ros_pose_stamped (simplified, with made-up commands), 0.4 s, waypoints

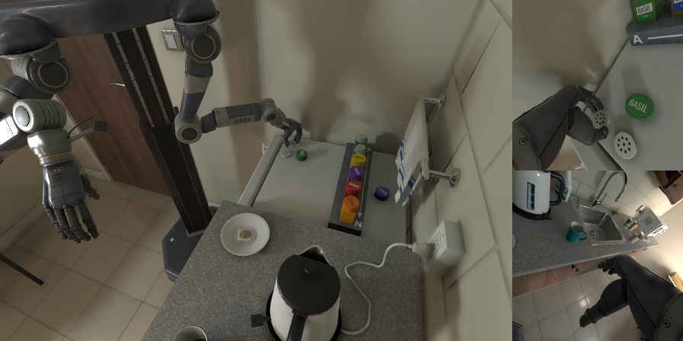R 425 -159 302, 0 0 -100, 100 0 0, 96, tips 15 -12 123, 21 106 124, 4 106 125, -13 107 122, -28 104 102. L 68 514 29, 0 0 -100, 33 -94 0, 33, tips 15 -20 124, 25 -67 126, 6 -69 125, -10 -40 63, -21 -39 57. Base. Camera 910 113 791, -68 18 -71, 32 94 -7
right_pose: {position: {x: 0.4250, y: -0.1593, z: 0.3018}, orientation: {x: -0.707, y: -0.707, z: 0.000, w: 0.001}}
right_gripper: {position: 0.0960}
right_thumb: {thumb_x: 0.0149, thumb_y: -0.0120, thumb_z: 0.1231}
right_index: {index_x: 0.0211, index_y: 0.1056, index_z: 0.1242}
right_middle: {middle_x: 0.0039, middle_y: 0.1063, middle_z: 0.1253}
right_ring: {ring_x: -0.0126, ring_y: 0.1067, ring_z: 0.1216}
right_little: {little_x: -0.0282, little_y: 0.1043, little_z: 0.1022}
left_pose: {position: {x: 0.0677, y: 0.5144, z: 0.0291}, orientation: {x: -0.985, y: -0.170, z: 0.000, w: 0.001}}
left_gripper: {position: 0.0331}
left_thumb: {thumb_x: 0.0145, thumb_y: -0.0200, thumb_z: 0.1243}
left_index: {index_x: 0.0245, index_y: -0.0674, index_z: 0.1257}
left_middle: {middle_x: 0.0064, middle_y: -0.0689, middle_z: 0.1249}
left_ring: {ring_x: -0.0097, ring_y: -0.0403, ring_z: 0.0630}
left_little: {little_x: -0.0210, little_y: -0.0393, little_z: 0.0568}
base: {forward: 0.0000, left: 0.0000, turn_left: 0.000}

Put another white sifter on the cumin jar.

right_pose: {position: {x: 0.4250, y: -0.1593, z: 0.3020}, orientation: {x: -0.707, y: -0.707, z: 0.000, w: 0.001}}
left_pose: {position: {x: 0.1366, y: 0.5671, z: 0.0845}, orientation: {x: -0.993, y: -0.117, z: 0.001, w: 0.002}}
left_gripper: {position: 0.0183}
left_thumb: {thumb_x: 0.0156, thumb_y: -0.0299, thumb_z: 0.1229}
left_index: {index_x: 0.0235, index_y: -0.0604, index_z: 0.1247}
left_middle: {middle_x: 0.0064, middle_y: -0.0661, middle_z: 0.1242}
left_ring: {ring_x: -0.0097, ring_y: -0.0403, ring_z: 0.0581}
left_little: {little_x: -0.0209, little_y: -0.0402, little_z: 0.0531}
